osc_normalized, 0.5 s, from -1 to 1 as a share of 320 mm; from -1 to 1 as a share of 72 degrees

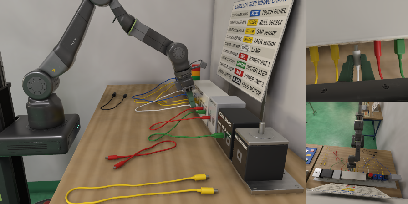R 683 -46 920, 31 -1 -95, -1 -100 0, 13. Base. Camera 455 -1025 1242, 6 95 -30, 100 -7 -1

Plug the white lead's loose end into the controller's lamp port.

[0.054, -0.001, 0.003, 0.000, 0.000, 0.000, 0.99, 0.000, 0.000, 0.000]
